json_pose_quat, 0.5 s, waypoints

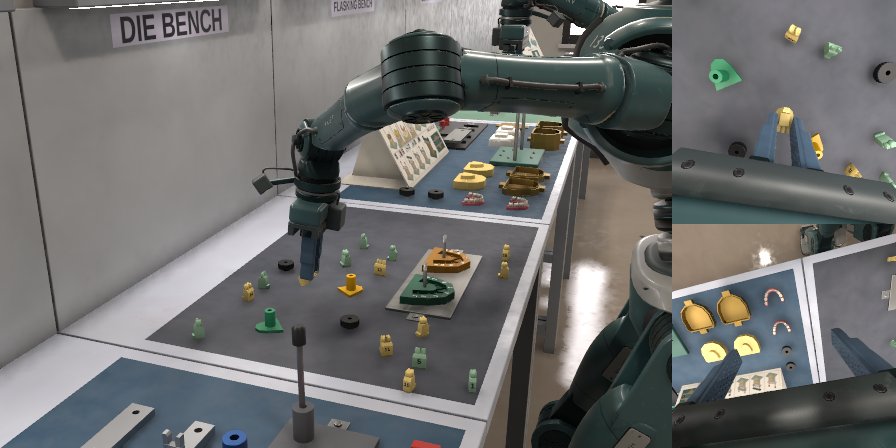R 298 -377 1140, 0 0 -100, 0 100 0, 110. L 511 229 923, 11 0 -99, 8 -100 1, 17. Base. Camera 100 1180 1355, 34 -88 -33, -93 -36 -1
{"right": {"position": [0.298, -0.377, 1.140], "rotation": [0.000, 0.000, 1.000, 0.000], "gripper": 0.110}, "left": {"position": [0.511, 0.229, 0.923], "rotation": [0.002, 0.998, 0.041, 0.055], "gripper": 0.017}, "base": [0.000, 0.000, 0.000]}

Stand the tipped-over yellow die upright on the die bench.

{"left": {"position": [0.492, 0.245, 0.921], "rotation": [0.078, 0.926, 0.298, -0.217], "gripper": 0.000}}
